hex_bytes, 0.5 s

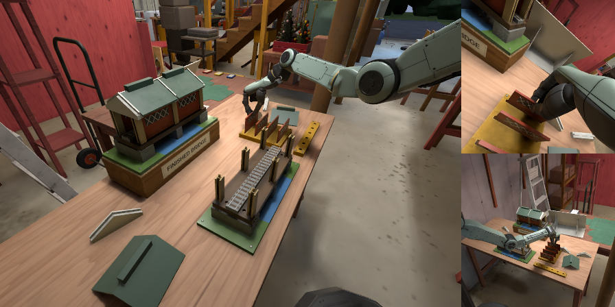R 102 412 876, -3 100 1, -86 -3 50, 0, tips 19 46 149, 30 65 150, 8 65 149, -13 49 71. Base. Camera 508, 1 59 81, 100 -2 0

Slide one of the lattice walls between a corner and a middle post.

B3F7064FE7EE810807FFE8008008007FB7F37FC8008008007FF80D7D8800800800
